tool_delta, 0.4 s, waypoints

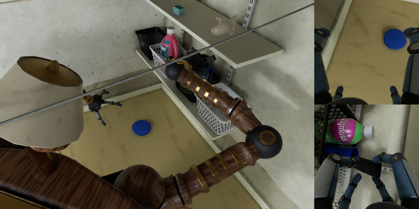R 246 619 953, 57 35 74, 71 -66 -23, 62, tips 0 -39 176, 42 -4 177, -4 42 177, -36 0 175. L -355 1208 1209, 46 81 36, 89 -43 -18, 195, tips 0 129 166, 129 0 166, 0 -129 166, -129 0 166. Camera 1395, 2 69 72, 100 -2 0

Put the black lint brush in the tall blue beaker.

R514502543500501500486t500500500i495504498m504494498r501500499 L499500500500500500500t500500500i500500500m500500500r500500500
